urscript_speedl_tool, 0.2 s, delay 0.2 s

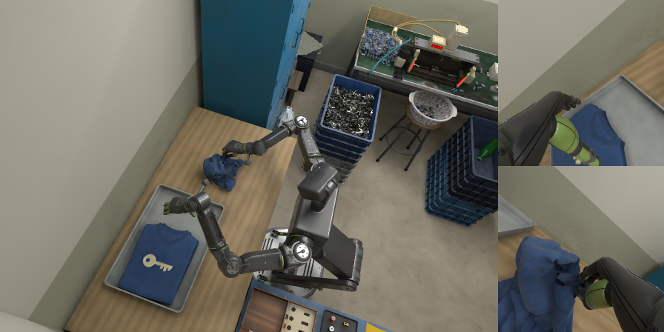R 22 1571 1054, -32 94 11, -89 -34 29, 0, tips 17 48 121, 24 60 126, 4 53 124, -12 51 122, -28 52 109. L -175 1409 637, 0 100 0, 95 0 -30, 96, tips 15 12 123, 21 -106 124, 4 -106 125, -13 -107 122, -28 -104 102. Base. Camera 2490, 8 84 53, 100 -9 0

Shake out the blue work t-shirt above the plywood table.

speedl(in_tool([-0.012, 0.042, -0.150, -0.08, 0.04, -0.08]), a=5) # right
rq_move(255) # right
set_thumb([0.000, 0.000, 0.000]) # right
set_index([0.000, 0.000, 0.000]) # right
set_middle([0.000, 0.000, 0.000]) # right
set_ring([0.000, 0.000, 0.000]) # right
set_little([0.000, 0.000, 0.000]) # right
speedl(in_tool([0.000, 0.000, 0.000, 0.00, 0.00, 0.00]), a=5) # left
rq_move(0) # left
set_thumb([0.000, 0.000, 0.000]) # left
set_index([0.000, 0.000, 0.000]) # left
set_middle([0.000, 0.000, 0.000]) # left
set_ring([0.000, 0.000, 0.000]) # left
set_little([0.000, 0.000, 0.000]) # left
set_base([0.000, 0.000, 0.00])
